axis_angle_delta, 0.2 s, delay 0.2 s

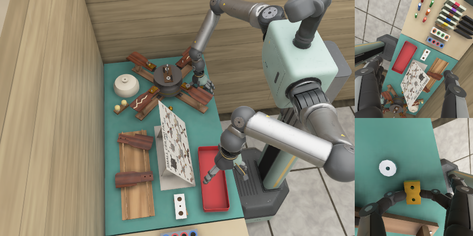R 332 -392 12, -11 0 -99, -95 29 11, 24, tips 0 -23 129, 23 79 145, 0 18 130, -23 78 145. L 407 381 499, 0 0 -100, 94 35 0, 126, tips 0 76 145, 23 -74 147, 0 -74 147, -23 -74 147. Base. Camera 632 833 1565, -7 -55 -83, -99 13 0

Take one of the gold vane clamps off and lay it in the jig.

right position: -0.1 0.0 -0.3; rotation: -0.81 0.56 0.20 0.7; gripper: 1.0; thumb: 0.0 0.7 -0.3; index: 0.0 0.0 0.0; middle: 0.0 -1.2 -0.6; ring: 0.0 0.0 0.0
left position: 0.0 0.0 0.0
base: 0.0 0.0 0.0
